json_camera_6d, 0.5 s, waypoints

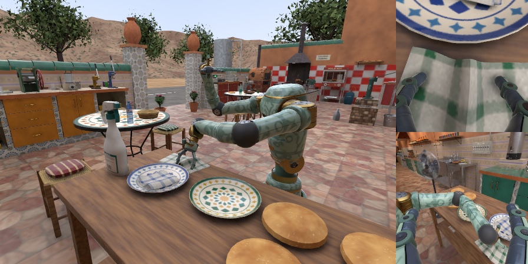R 64 -282 949, 16 35 -93, -99 3 -16, 83, tips 0 -50 96, 0 49 97. L -55 131 823, -35 92 -19, -79 -17 59, 67, tips 0 38 96, 0 -40 97. Camera 1167, 0 -96 -28
{"right": {"position": [0.064, -0.282, 0.949], "rotation": [0.031, -0.938, -0.345, -0.987, 0.025, -0.158], "gripper": 0.083, "thumb": [0.000, -0.050, 0.096], "index": [0.000, 0.049, 0.097]}, "left": {"position": [-0.055, 0.131, 0.823], "rotation": [-0.511, -0.359, -0.781, -0.785, -0.175, 0.594], "gripper": 0.067, "thumb": [0.000, 0.038, 0.096], "index": [0.000, -0.040, 0.097]}}

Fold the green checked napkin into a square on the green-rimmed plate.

{"right": {"position": [0.064, -0.282, 0.949], "rotation": [0.033, -0.939, -0.343, -0.987, 0.023, -0.158], "gripper": 0.083, "thumb": [0.000, -0.049, 0.096], "index": [0.000, 0.049, 0.097]}, "left": {"position": [-0.060, 0.110, 0.823], "rotation": [-0.505, -0.359, -0.785, -0.786, -0.186, 0.590], "gripper": 0.001, "thumb": [0.000, 0.005, 0.091], "index": [0.000, 0.008, 0.083]}}
